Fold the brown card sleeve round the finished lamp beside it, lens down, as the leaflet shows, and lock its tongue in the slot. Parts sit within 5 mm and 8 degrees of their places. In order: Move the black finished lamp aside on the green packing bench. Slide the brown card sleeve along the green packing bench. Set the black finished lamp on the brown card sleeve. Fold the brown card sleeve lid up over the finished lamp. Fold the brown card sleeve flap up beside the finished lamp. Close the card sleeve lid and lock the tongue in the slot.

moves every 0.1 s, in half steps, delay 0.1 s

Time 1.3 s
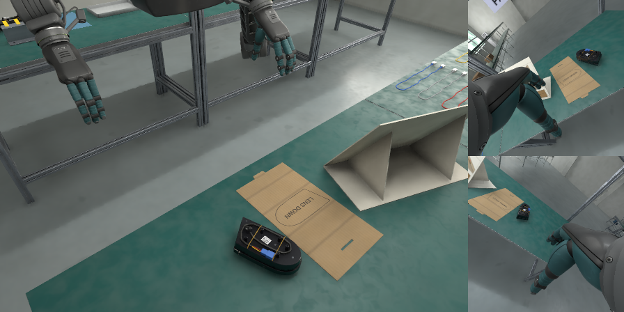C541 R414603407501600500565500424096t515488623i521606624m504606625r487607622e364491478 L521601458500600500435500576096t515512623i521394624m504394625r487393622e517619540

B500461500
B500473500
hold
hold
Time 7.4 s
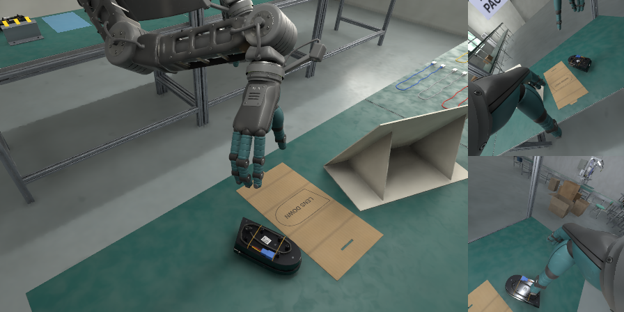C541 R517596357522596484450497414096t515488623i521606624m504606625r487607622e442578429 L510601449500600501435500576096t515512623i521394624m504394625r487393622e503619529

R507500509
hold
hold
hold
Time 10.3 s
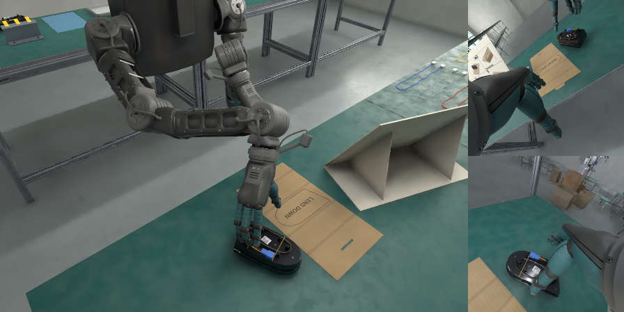C541 R519644359522597487449500414096t515488623i521606624m504606625r487607622e444624429 L510649449500600500435500576096t515512623i521394624m504394625r487393622e503666529

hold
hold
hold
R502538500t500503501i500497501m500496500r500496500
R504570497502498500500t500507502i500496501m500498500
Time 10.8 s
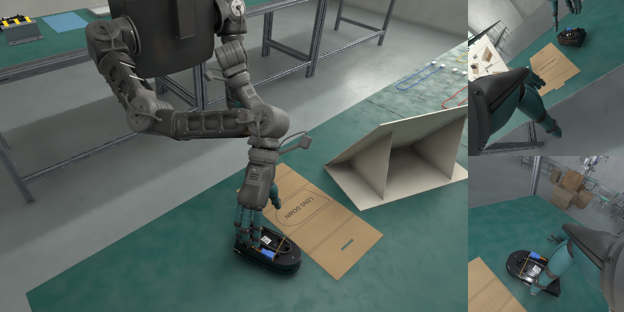C541 R519644359522597487449500414096t515488623i521606624m504606625r487607622e444625429 L510650449500600500435500576096t515512623i521394624m504394625r487393622e503668528

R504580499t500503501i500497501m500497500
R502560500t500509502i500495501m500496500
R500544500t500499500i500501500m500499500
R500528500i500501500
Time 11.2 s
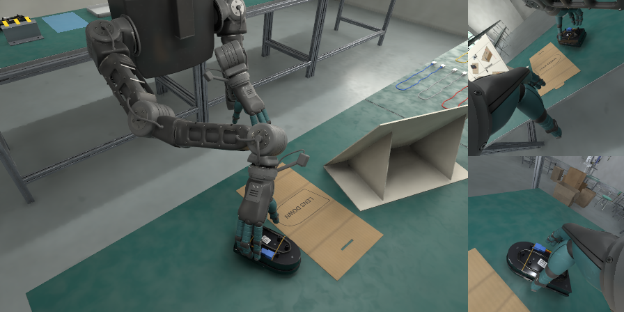C541 R520657359522597488450501413094t515493625i521601626m504602625r488603622e443630431 L510650449500600501435500576096t515512623i521394624m504394625r487393622e503668528

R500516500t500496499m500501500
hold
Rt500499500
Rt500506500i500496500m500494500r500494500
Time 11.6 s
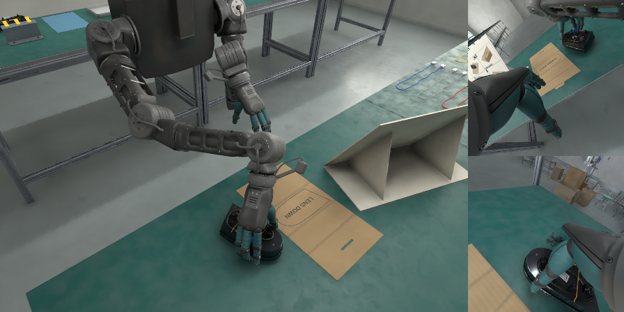C541 R520662359522597488450501413096t515491624i521602625m504602625r488603622e443632432 L510650449500600501435500576096t515512623i521394624m504394625r487393622e503668528

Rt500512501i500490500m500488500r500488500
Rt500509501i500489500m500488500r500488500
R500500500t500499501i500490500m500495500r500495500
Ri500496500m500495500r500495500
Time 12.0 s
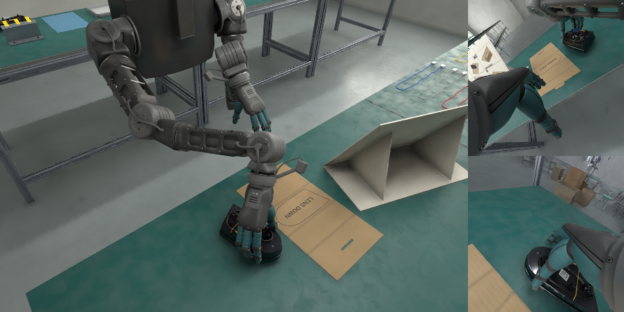C541 R520661359523597488450501413080t515497625i521593626m504592625r488592622e443632432 L510650449500600501435500576096t515512623i521394624m504394625r487393622e503668528

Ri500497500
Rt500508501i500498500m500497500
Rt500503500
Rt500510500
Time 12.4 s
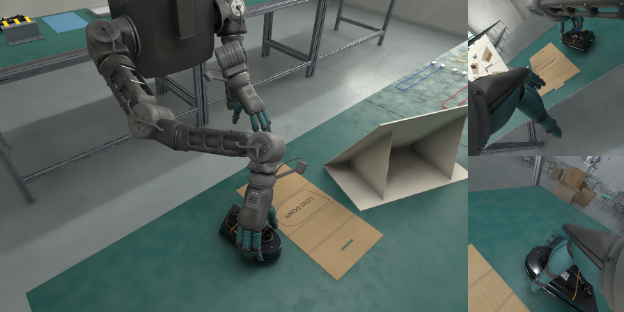C541 R520661358522597488450501413078t515494625i521588626m504588625r488588622e443632432 L510650449500600501435500576096t515512623i521394624m504394625r487393622e503668528

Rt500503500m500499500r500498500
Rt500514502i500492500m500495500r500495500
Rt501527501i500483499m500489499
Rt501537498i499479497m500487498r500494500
